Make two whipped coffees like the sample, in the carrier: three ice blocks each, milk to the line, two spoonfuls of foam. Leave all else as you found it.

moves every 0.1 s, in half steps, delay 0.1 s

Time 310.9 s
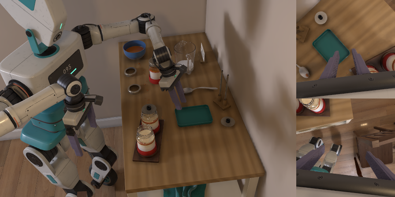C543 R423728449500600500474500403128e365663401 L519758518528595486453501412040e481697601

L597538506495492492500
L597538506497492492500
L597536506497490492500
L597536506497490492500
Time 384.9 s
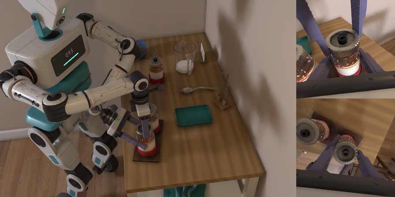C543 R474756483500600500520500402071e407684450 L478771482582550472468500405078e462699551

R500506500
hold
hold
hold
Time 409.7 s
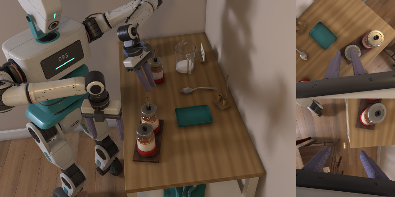C543 R443730452500600500599500486092e368664443 L485730520528594481446499416029e489668603

L583496530500494500500
L592500533500492500500
L596500534500492498500
L598498534500492498500
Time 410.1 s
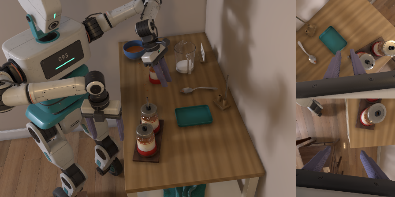C543 R443730452500600500599500486092e368664443 L504730526529594482450499413029e489672612

L598498534502492498500e498510518
L598498534502492498500e497506514
L598498534500492498500e499508510
L598500534500490500500e502510502
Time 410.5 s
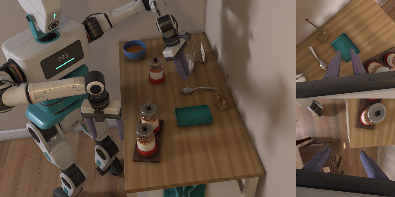C543 R443730452500600500599500486092e368664443 L526729534530594485455500411029e488675617

L598498536500490500500e504508496
L598498534500492498500e503500490
L596498532500492498500
L596498532500492498500
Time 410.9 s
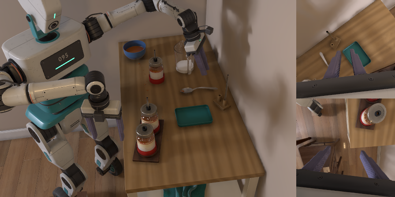C543 R443730452500600500599500486092e368664443 L548729542531594487461499408029e489676616

L592498531500492498500
L571498523500494498500
L544498514502496498500
L521498504
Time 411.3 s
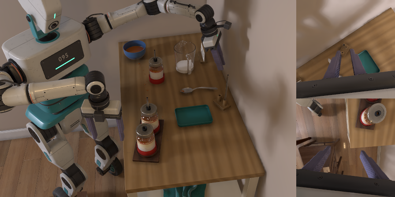C543 R443730452500600500599500486092e368664443 L565729548531594488466499406029e491677609

hold
hold
hold
hold
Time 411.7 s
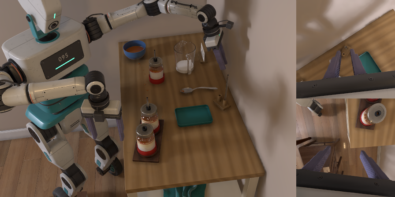C543 R443730452500600500599500486092e368664443 L566729549532594489467500406029e491677607

hold
hold
hold
L504510498
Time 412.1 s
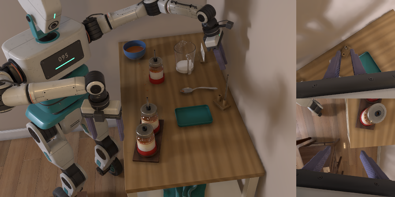C543 R443730452500600500599500486092e368664443 L566729548532594489467500406029e491677607

L510524495498500498500
L515544492
L519558492
L521560490
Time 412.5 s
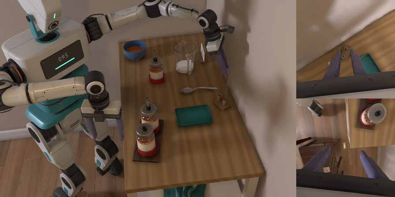C543 R443730452500600500599500486092e368664443 L569736547533594488467500406029e492679607

L519556492e506518481
L516544496e503510486
L510528497
L504514498
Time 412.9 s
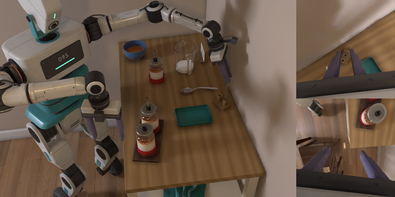C543 R443730452500600500599500486092e368664443 L573747546533594488467500406029e493683602

hold
hold
hold
L502500502500500500496
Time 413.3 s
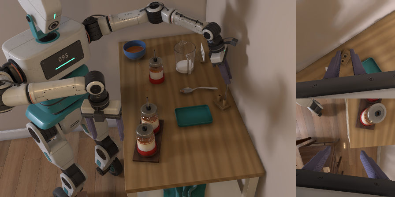C543 R443730452500600500599500486092e368664443 L573748546533594488467500406029e493684602

hold
L500500500
hold
L498500500500500500496
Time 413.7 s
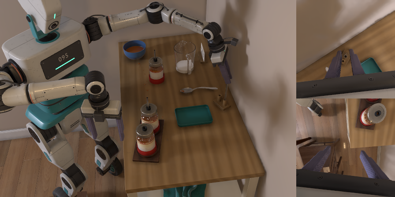C543 R443730452500600500599500486092e368664443 L573748546533594488467500406025e493684602

L500500500
L500500500500500500496
hold
L500500500500500500496
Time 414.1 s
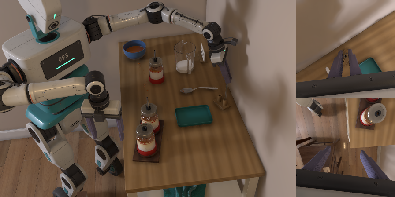C543 R443730452500600500599500486092e368664443 L573748546533594488466500406016e493684602

hold
L500500500500500500497
hold
L500500500500500500497
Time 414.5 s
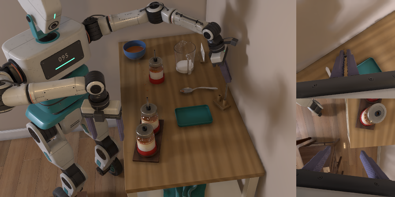C543 R443730452500600500599500486092e368664443 L573748546533594488467500406009e493684602

hold
hold
hold
hold
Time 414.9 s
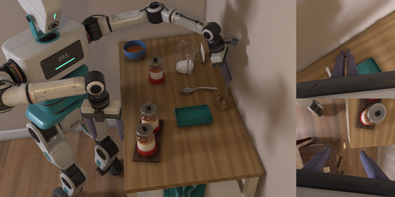C543 R443730452500600500599500486092e368664443 L573748546533594488467500406007e493684602

L500480500
L500456500
L500428500
L496410496502500500500
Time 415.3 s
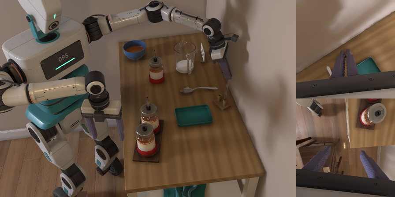C543 R443730452500600500599500486092e368664443 L573742546533594488467500406007e493683602

L480422486502502500500
L463446476500504500500
L448466467500508500500e495476513
L438478460500510502500e493480515
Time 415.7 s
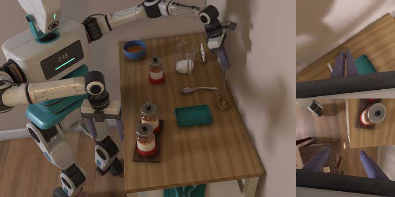C543 R443730452500600500599500486092e368664443 L567726542533594487464500407007e492677601

L424482449500512502500e495484511
L416482442500514500500e495486509
L411482439500514500500e496486500
L409482439500514502500e495486492
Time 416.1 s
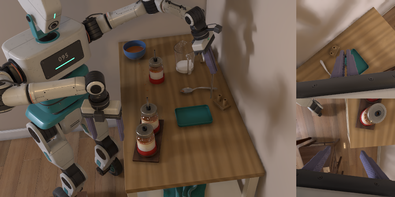C543 R443730452500600500599500486092e368664443 L550722530531594485455500410007e490672604

L409482439500514502500e496484484
L409482439500514500500e496482480
L407482437500514500500e494478477
L407484439498516502500
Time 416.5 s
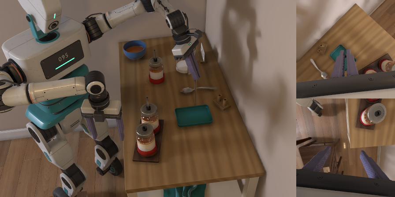C543 R443730452500600500599500486092e368664443 L530718517530594482446501416007e489669601

L409482439498516502500
L409482439500514502500
L409482439500514502500e487474453
L409482439500514500500
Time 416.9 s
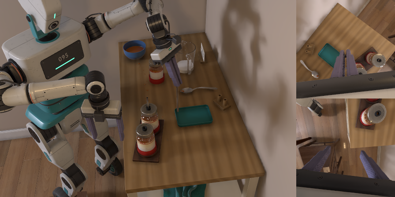C543 R443730452500600500599500486092e368664443 L509714503527594478437500422007e488665593

L409482439500514500500
L409482439500514502500
L411482439498514502500e478478444
L416482442498514500500e475476448
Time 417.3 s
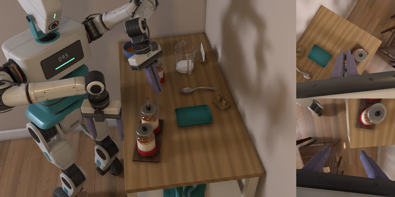C543 R443730452500600500599500486092e368664443 L489710490524594476429500429007e484660581

L433486457498512500500e478484458
L455492472500508500500
L478496486
hold
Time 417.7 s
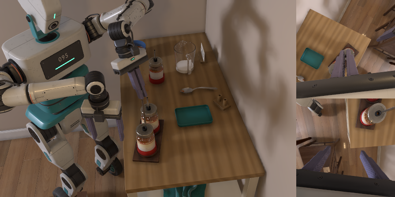C543 R443730452500600500599500486092e368664443 L476708481523594474424500435007e479656571

hold
hold
hold
hold
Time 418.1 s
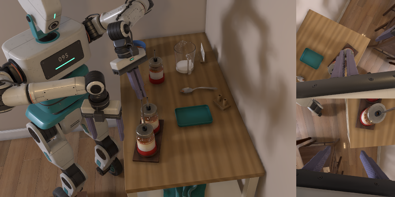C543 R443730452500600500599500486092e368664443 L476708481523594474424500435007e479656571

hold
hold
hold
hold
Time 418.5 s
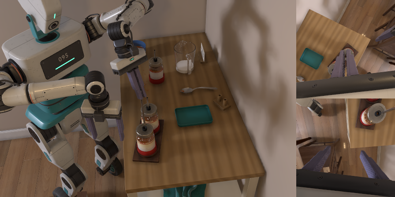C543 R443730452500600500599500486092e368664443 L476708481523594474424500435007e479656571

hold
L500512502498500502500
L498524504
L498528504
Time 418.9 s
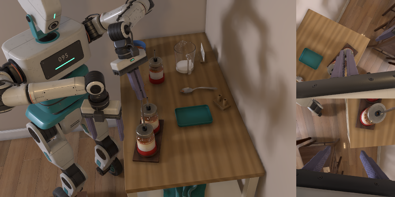C543 R443730452500600500599500486092e368664443 L476709481522594473424499435007e480656571

L498526502500502500500
L500522500
L500522500
L500534500
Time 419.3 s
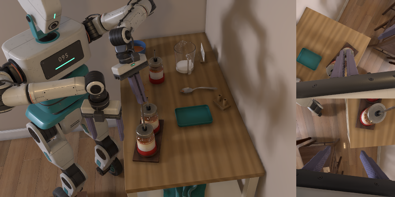C543 R443730452500600500599500486092e368664443 L476715482522594473424499436007e481659572

L500548500
L500558500e508516499
L500562500
L500554500
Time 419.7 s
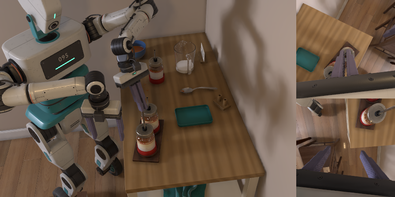C543 R443730452500600500599500486092e368664443 L476726482522594473424499436007e483662572

L500544500
L500524500
hold
hold
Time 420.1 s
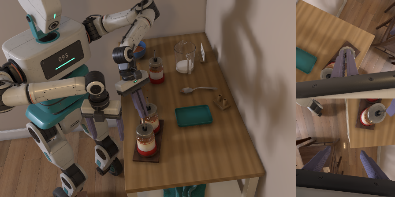C543 R443730452500600500599500486092e368664443 L476734482522594473424499435007e485666571

hold
L500500500
L500504500
L500510500
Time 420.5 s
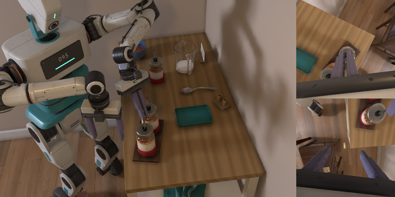C543 R443730452500600500599500486092e368664443 L476734482522594473424499436007e485666571

L500512500
L500510498
L500510500
L500512500
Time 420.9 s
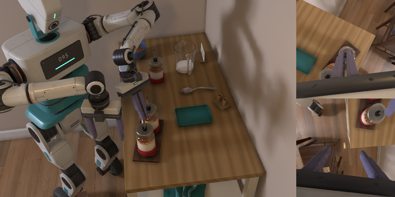C543 R443730452500600500599500486092e368664443 L476736481521594473424499436007e485667571

L500512500
L500510500
L500510500
L500510500
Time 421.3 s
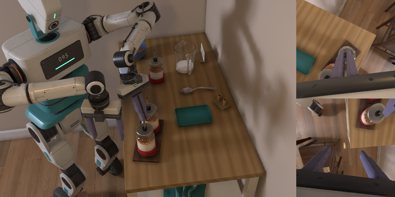C543 R443730452500600500599500486092e368664443 L476739481521594473424499436007e485668571

L500512500
L500512500
L500510500
L500510500
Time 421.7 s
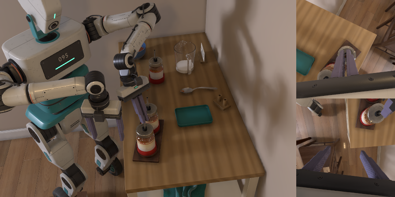C543 R443730452500600500599500486092e368664443 L476741481521594473424499436007e486669570

L500512500e498498496
L500512500
L498510500
L500512500500498500500
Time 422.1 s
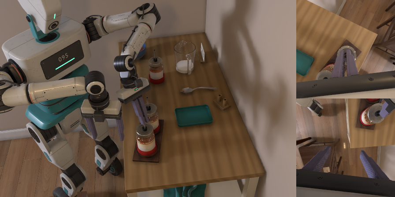C543 R443730452500600500599500486092e368664443 L476744481521594473424499436007e486670570

L500512500
L500510500
hold
hold
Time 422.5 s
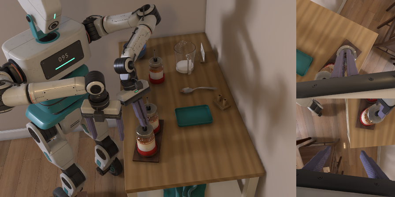C543 R443730452500600500599500486092e368664443 L476746482522594473424499435007e486671570

hold
L500500500500500500521
hold
hold
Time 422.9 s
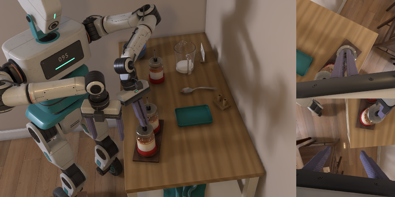C543 R443730452500600500599500486092e368664443 L476746482522594473424499435007e486671570

hold
hold
hold
hold
